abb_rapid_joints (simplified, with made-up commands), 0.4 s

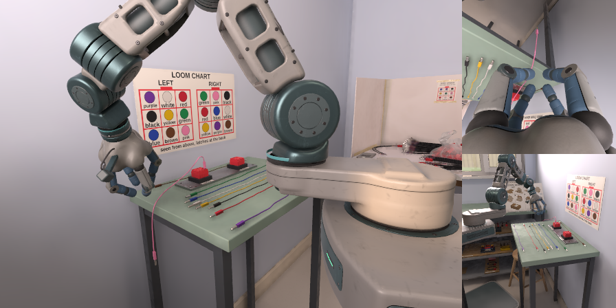R joints 11 -30 23 112 40 41 25, 594 -85 920, 9 -48 -87, 82 -46 34, 28, tips 0 -24 157, 23 0 157, 0 24 158, -24 0 157. Torso joints 578. Base. Camera 239 434 1120, 22 -95 -22, -98 -22 -4
MoveAbsJ [11.0,-30.2,23.4,112.4,39.8,41.4,24.6], v10, fine, tool0;
g_MoveTo 28.4;
Set_thumb [0.0,-23.9,157.4];
Set_index [23.4,0.0,157.5];
Set_middle [0.0,23.5,157.5];
Set_ring [-23.7,0.0,157.5];
Set_torso [578.3];
Set_base [0.0,0.0,0.0];

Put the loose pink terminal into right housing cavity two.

MoveAbsJ [4.4,-21.6,46.8,93.3,42.1,49.2,46.0], v300, fine, tool0;
g_MoveTo 28.2;
Set_thumb [0.0,-23.2,157.3];
Set_index [23.5,0.0,157.6];
Set_middle [0.0,23.2,157.9];
Set_ring [-23.2,0.0,157.3];
